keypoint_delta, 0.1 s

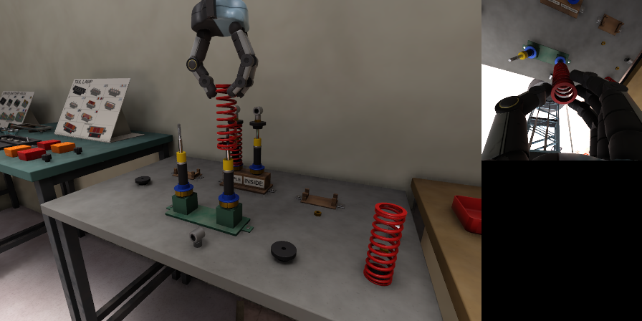R -35 9 555, 4 100 -2, 98 -5 -20, 41, tips 0 -30 175, 30 23 177, 0 34 179, -30 23 177. Camera 343, 0 30 95, 100 0 0

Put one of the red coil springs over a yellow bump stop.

R499549500516499497487501503t500508498i500501500m500486497r500500500
